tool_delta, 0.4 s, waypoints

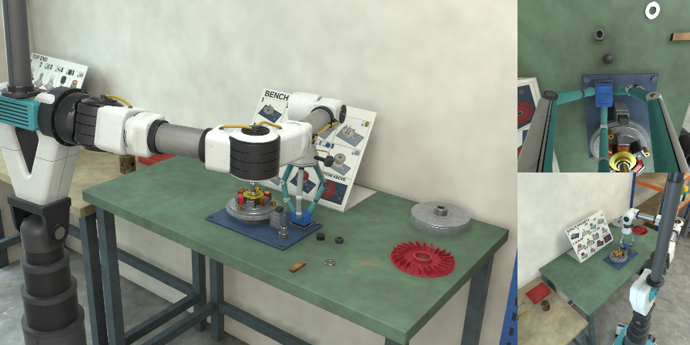R 120 741 1522, 0 100 0, -94 0 -33, 35, tips 0 -24 199, 21 12 199, -20 12 199. Base. Camera 791, 0 38 92, 100 -1 0

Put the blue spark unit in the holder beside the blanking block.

R500500508500500502485t500512497i484487494m515491495
